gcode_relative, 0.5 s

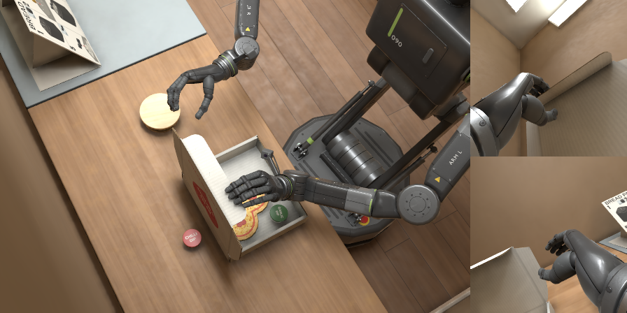R 586 -220 232, 76 59 -28, 65 -66 37, 45, tips 15 17 124, 21 76 125, 4 77 125, -12 78 122, -27 79 109. L 644 31 259, 99 -13 7, 7 -1 -100, 41, tips 15 -23 123, 21 -79 126, 4 -79 126, -13 -79 122, -28 -80 109. Base. Camera 969 343 1464, -30 -29 -91, -80 60 7

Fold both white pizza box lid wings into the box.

T1 G91 G1 X0.3 Y0.1 Z-0.2 A0.0 B0.0 C0.0 S44.6
T2 G91 G1 X-1.2 Y-0.6 Z3.4 A0.1 B-0.5 C-0.1 S41.0
T2 M100 (index) 0.1 1.3 -0.7
T2 M100 (middle) -0.2 2.8 -0.6
T2 M100 (ring) 0.0 1.3 0.0
